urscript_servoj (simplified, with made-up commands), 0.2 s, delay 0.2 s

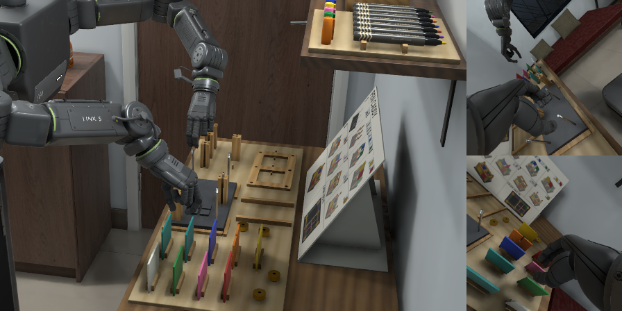R joints 107 69 -121 125 50 -57 71, 485 -263 161, 0 0 -100, 100 0 0, 18, tips 13 24 105, 20 55 106, 5 55 105, -8 34 56, -18 32 50. L joints 91 48 -105 109 111 -45 -42, 449 87 144, 0 -1 -100, 0 100 -1, 33, tips 13 -17 104, 20 -62 105, 5 -62 105, -8 -34 55, -18 -33 49. Torso joints 785. Base. Camera 726 -1442 868, -11 89 -44, 99 14 4
right: servoj([1.8700, 1.2063, -2.1137, 2.1885, 0.8695, -0.9907, 1.2406])
right: rq_move(197)
right: set_thumb([0.013, 0.024, 0.105])
right: set_index([0.020, 0.055, 0.106])
right: set_middle([0.005, 0.055, 0.105])
right: set_ring([-0.008, 0.034, 0.056])
right: set_little([-0.018, 0.032, 0.050])
left: servoj([1.5958, 0.8367, -1.8392, 1.8953, 1.9417, -0.7832, -0.7314])
left: rq_move(151)
left: set_thumb([0.013, -0.017, 0.104])
left: set_index([0.020, -0.062, 0.105])
left: set_middle([0.005, -0.062, 0.105])
left: set_ring([-0.008, -0.034, 0.055])
left: set_little([-0.018, -0.033, 0.049])
set_torso([0.785])
set_base([0.000, 0.000, 0.0000])

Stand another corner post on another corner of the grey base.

right: servoj([1.8700, 1.2050, -2.1138, 2.1871, 0.8697, -0.9911, 1.2405])
right: rq_move(196)
right: set_little([-0.018, 0.033, 0.050])
left: servoj([1.5379, 1.0845, -1.8096, 1.8225, 2.0765, -0.9289, -1.0941])
